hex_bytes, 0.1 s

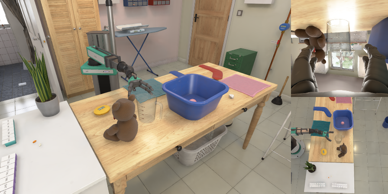R -37 527 945, 35 27 -89, 93 0 37, 126, tips 18 -74 147, 18 74 147, -18 74 147, -18 -74 147. Camera 614, -1 50 86, 100 1 0

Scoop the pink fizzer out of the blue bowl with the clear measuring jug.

86C80081D800800800000800800800800800800800800800800800800
